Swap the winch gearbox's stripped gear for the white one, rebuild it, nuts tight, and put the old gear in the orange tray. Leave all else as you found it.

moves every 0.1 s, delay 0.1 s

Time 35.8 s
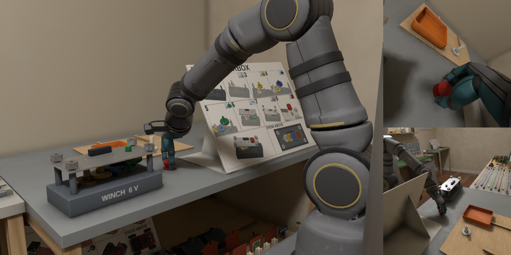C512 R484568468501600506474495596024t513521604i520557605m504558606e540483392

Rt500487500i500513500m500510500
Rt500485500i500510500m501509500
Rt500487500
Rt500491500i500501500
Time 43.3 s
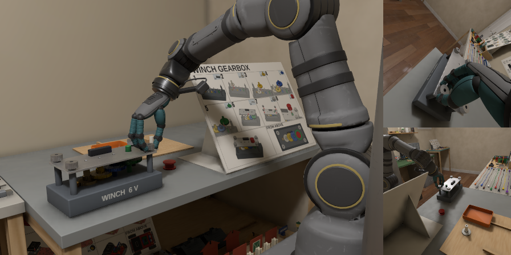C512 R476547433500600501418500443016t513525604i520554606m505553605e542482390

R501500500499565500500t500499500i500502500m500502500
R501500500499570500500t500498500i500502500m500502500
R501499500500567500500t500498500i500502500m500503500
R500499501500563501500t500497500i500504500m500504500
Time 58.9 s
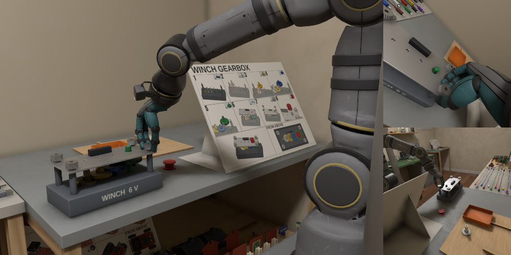C512 R476546432501600498460502592025t513521604i521559605m505558605e556478376

R500498503502575500500t500504500i499494500m501496500
R500499502502576500500t500504500i500494500
R501499501502561499500i500494499m501496500
R501500500501528499500i500494499m500496500
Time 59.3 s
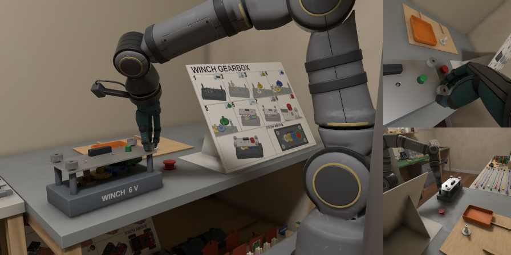C512 R476546433499600499530501595019t512523604i520555606m505555605e546480383

R501500500500491499500t500499500i500499500m500495500
R501500500500458499500t501504499i499498499m500498499
R501500500500439500500t501511497i499495498m500497498
R501500500500428500500t502517495i499492497m499495497
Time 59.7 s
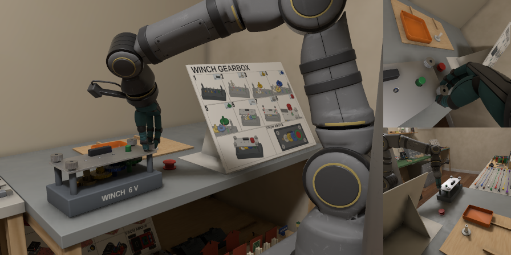C512 R476546433500600499513501599017t513524604i520553605m506553605e547479382

R501500500500428500500t501515496i499492498
R501500500500432500500m500494498
R500499500500437501500i498491498
R500499501500440501500t500512496i498490497
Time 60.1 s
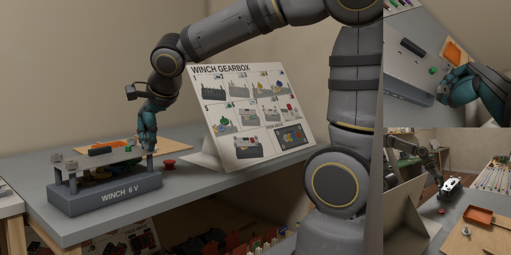C512 R476546432501600499441502581015t513527604i520554605m505554605e559478375

R500500501500442502500m500492497
R500500501500442501500
R500500501500439501500
R500500501500435501500
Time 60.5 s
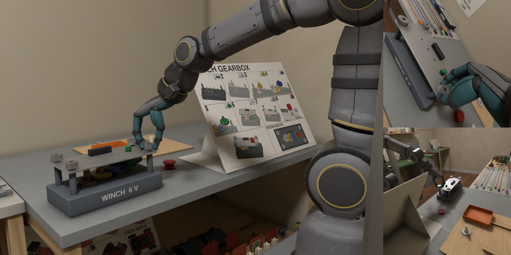C512 R476546433502600500404502529015t512527604i520554605m505554605e559478379

R500500500499430502500
R499499500499428502500
R499499500499435502500e447513527
R500499500499449502500t501510497i499493498m500494498
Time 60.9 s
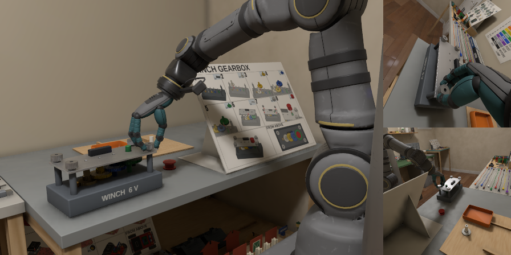C512 R476546433501600501410501456015t512526604i520553605m505553605e545480387

R500500500499486501500t500504499i500498499m500498499
R500500500499525500500t500501500i500501500m500501500
R501500500499555500500t500499500i500502500m500502500
R501500499500569500500i500502500m500502500
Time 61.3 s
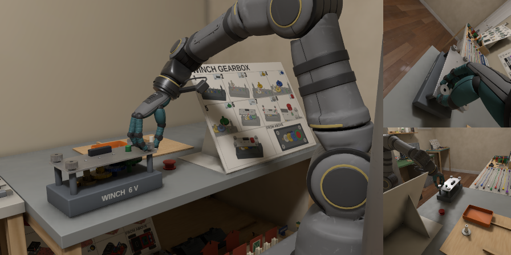C512 R476546433501600500412501453018t511524604i521554605m505555605e542481388

R501499500500570500500t501498500i500503500m500503500
R500498500500566501500t500498500i500504500m500503500
R499497501501561502500t500498500m500502500
R498497500501558502500
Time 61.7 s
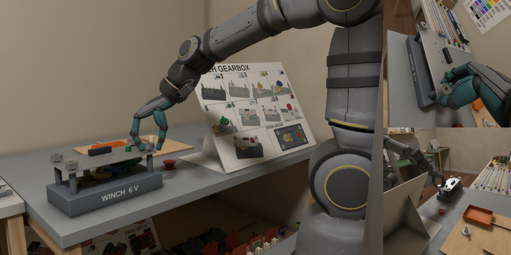C512 R477547433502600499406502534024t512522604i521559605m505559605e560479380

R498498500501557501500t500499500
R498498500501559501500t501498500
R499499502502563500500
R499498503502568500500
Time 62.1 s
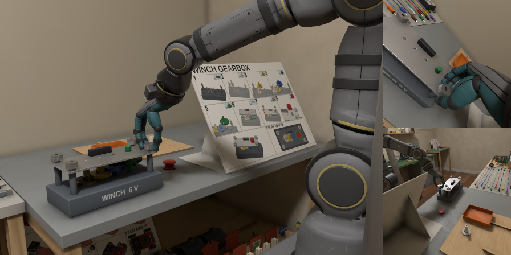C512 R476546432501600498444503583026t512521604i521559605m505559605e559478376

R499498503502572500500
R499498502502575500500t500504500i499495500m500495500
R499499501502576500500
R500499501502566499500i500495500m500495500
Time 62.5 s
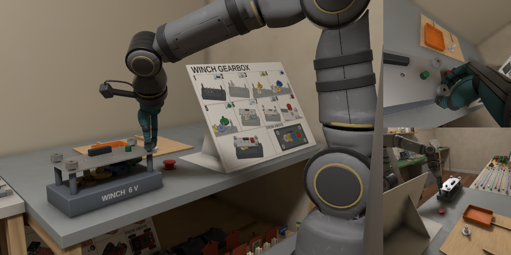C512 R476546433499600498521502598020t513523604i520556605m505556605e546480383

R501500500501544499500t500503500i500495500m500495500
R501500500t500498500i500495500m500497500
Rt501502499i500499499m500499499
Rt501509498i499497499m500497498
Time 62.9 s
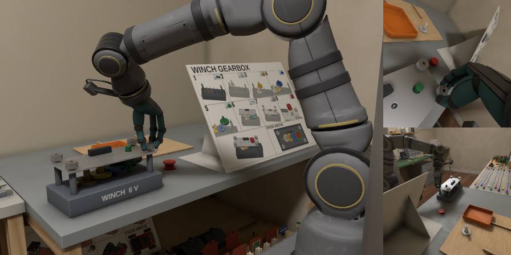C512 R476546433500600500556500583018t512523604i520553606m506553606e537482387

Rt502515496i499494498m499494497
R500500500500499500500t502515496i498493498m499493497
R501500501500490500500i498491497m500492497
R501500501500477500500t502514496
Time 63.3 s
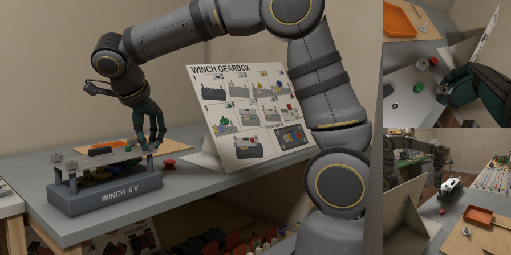C512 R476546433500600500555500583015t513525604i520553605m505553605e537483387

R501500501500458500500
R500500500500442500500
R500500500500431500500
R500500500500427500500
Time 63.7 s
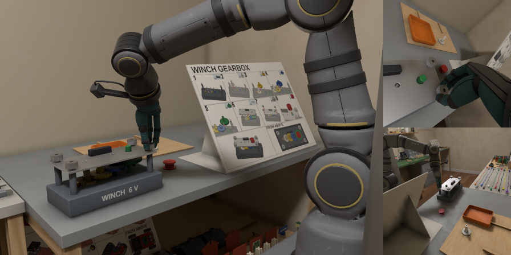C512 R476546433500600499513501599015t513525604i520553605m506552605e545480383

R500500500500430500500
R500500499500435501500
R500500500501439501500
R500500500501442501500t500513495
